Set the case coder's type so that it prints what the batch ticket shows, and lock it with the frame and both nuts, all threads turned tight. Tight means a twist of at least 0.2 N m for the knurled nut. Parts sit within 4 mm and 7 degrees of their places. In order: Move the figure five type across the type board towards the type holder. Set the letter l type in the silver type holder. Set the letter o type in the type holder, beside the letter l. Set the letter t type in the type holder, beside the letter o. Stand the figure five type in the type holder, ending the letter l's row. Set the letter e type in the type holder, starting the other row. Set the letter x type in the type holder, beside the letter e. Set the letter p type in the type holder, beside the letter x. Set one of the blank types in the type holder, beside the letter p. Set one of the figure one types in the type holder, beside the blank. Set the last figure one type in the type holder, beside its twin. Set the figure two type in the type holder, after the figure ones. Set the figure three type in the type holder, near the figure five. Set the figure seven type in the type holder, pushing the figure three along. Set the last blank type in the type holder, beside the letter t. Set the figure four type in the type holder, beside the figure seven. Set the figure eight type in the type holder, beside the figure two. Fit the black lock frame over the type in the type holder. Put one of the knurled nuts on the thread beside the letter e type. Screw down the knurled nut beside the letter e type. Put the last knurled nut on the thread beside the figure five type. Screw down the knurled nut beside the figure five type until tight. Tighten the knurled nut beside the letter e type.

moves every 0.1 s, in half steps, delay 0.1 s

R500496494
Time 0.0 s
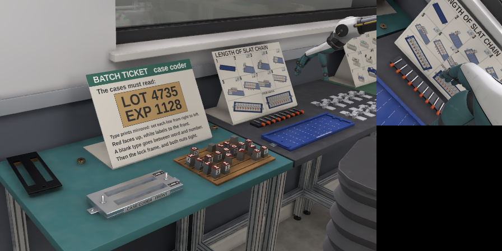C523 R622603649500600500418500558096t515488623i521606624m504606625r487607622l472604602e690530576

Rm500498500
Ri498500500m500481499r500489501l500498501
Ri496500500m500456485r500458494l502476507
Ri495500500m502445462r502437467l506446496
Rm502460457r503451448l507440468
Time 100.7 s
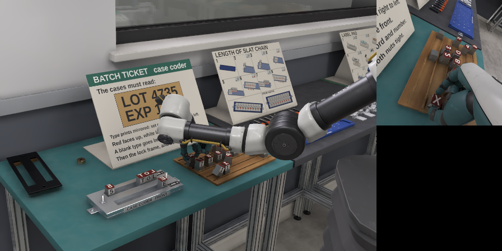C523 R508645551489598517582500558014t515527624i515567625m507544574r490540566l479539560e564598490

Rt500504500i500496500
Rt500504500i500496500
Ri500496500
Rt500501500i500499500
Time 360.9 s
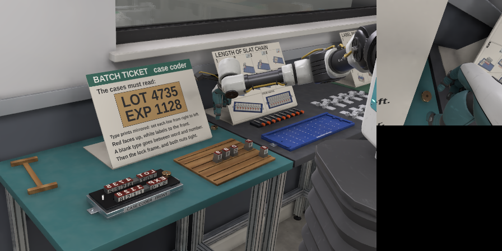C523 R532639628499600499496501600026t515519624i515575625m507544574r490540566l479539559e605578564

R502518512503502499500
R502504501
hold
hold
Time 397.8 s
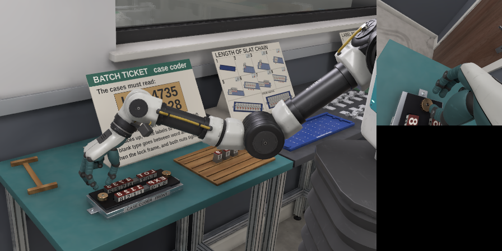C523 R451636489500600500414500449025t515528624i523567625m506568625r490540566l479539559e547596491

R503492499500450500500
R503496499500456500500
R503504497498460499500
R503518497498468499500
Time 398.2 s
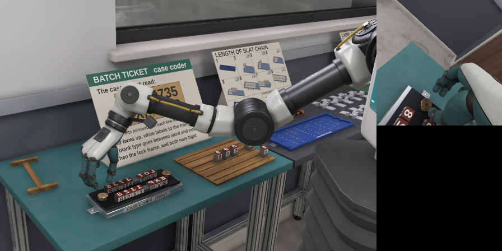C523 R451636489500600500434500424028t514526624i523568625m506568625r490540566l479539559e541589495

R503526499500478500500
R503520499
hold
R503496497499500502500
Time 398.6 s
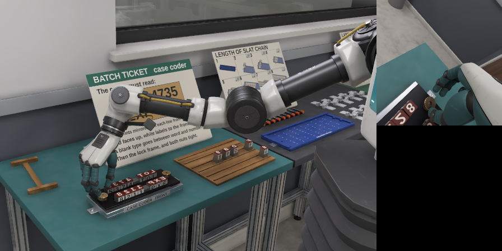C523 R451640489500600500445500416028t514526624i523568625m506568625r490540566l479539559e539585495

hold
hold
hold
R503508499
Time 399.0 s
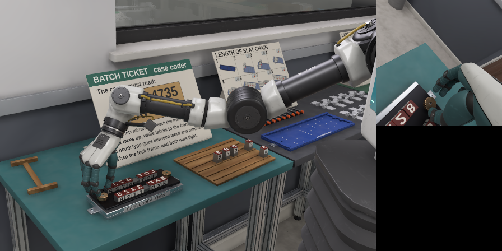C523 R451640489500600500445499416028t514526624i523568625m506568625r490540566l479539559e539585496

R502516501503500499500
R503520499
R501516498
R503512497
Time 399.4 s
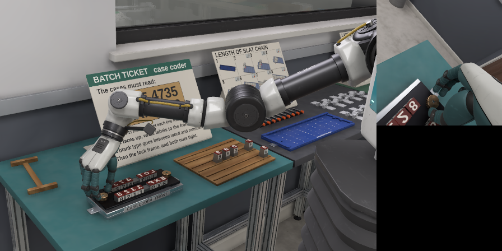C523 R451644489500600501445501416028t514526624i523568625m506568625r490540566l479539559e538583495

R503506497
R503502497
hold
R503498499
